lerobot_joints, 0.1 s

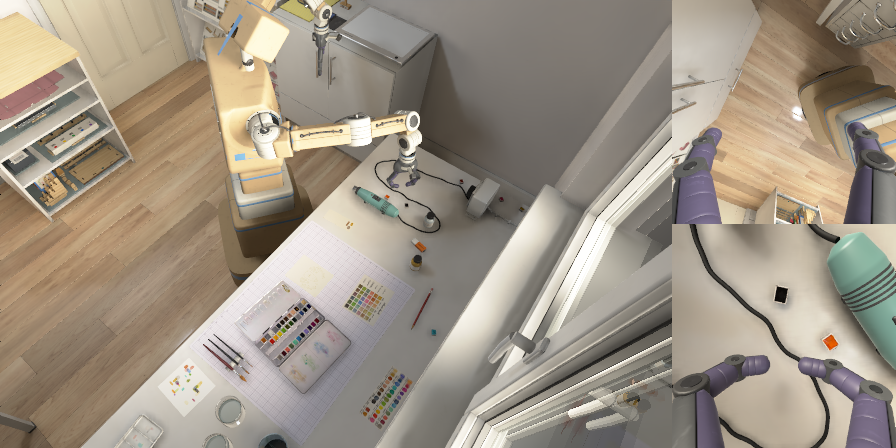R joints 101 14 -126 39 -77 24 -59, 527 -354 45, -1 -14 -99, -100 8 0, 25, tips 0 -21 130, 0 21 130. L joints 132 40 -112 112 -83 28 -132, 370 293 191, 0 0 -100, -34 -94 0, 126, tips 0 75 146, 0 -74 147. Torso joints 395. Base. Camera -54 -1301 1406, 17 52 -84, 96 -28 2
{"right_j1.pos": 100.5, "right_j2.pos": 13.8, "right_j3.pos": -126.3, "right_j4.pos": 39.2, "right_j5.pos": -76.8, "right_j6.pos": 24.3, "right_j7.pos": -59.3, "right_grip.pos": 20, "right_thumb_x.pos": 0.0, "right_thumb_y.pos": -21.1, "right_thumb_z.pos": 129.6, "right_index_x.pos": 0.0, "right_index_y.pos": 20.9, "right_index_z.pos": 130.5, "left_j1.pos": 132.0, "left_j2.pos": 40.1, "left_j3.pos": -112.3, "left_j4.pos": 112.1, "left_j5.pos": -82.8, "left_j6.pos": 28.0, "left_j7.pos": -132.0, "left_grip.pos": 100, "left_thumb_x.pos": 0.0, "left_thumb_y.pos": 74.6, "left_thumb_z.pos": 146.0, "left_index_x.pos": 0.0, "left_index_y.pos": -74.1, "left_index_z.pos": 146.5, "t1.pos": 395.4, "forward.pos": 0.0, "left.pos": 0.0, "turn_left.pos": 0.0}

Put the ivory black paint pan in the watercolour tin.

{"right_j1.pos": 100.6, "right_j2.pos": 13.9, "right_j3.pos": -126.3, "right_j4.pos": 39.2, "right_j5.pos": -76.9, "right_j6.pos": 24.2, "right_j7.pos": -59.3, "right_grip.pos": 20, "right_thumb_x.pos": 0.0, "right_thumb_y.pos": -21.3, "right_thumb_z.pos": 129.6, "right_index_x.pos": 0.0, "right_index_y.pos": 21.1, "right_index_z.pos": 130.4, "left_j1.pos": 132.0, "left_j2.pos": 40.2, "left_j3.pos": -112.3, "left_j4.pos": 112.2, "left_j5.pos": -82.8, "left_j6.pos": 27.9, "left_j7.pos": -131.9, "left_grip.pos": 100, "left_thumb_x.pos": 0.0, "left_thumb_y.pos": 74.6, "left_thumb_z.pos": 146.0, "left_index_x.pos": 0.0, "left_index_y.pos": -74.1, "left_index_z.pos": 146.5, "t1.pos": 395.4, "forward.pos": 26.3, "left.pos": 7.1, "turn_left.pos": -4.0}
